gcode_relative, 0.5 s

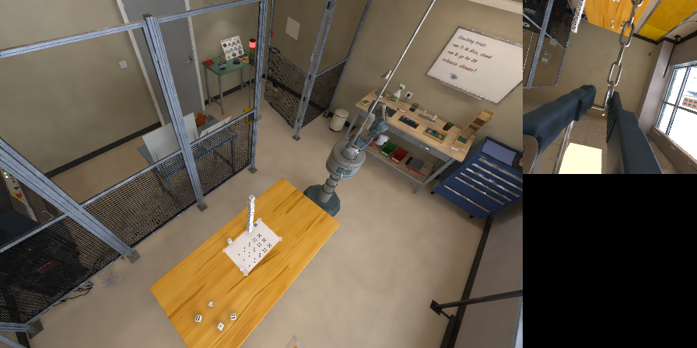R 629 -162 943, 85 -47 -25, 48 88 -1, 24. Base. Camera 1782 -597 1926, -60 -10 -79, -26 96 8

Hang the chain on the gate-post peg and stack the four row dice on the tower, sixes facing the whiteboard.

G91 G1 X0.0 Y0.4 Z-0.5 A0.0 B0.0 C0.0 S0.0
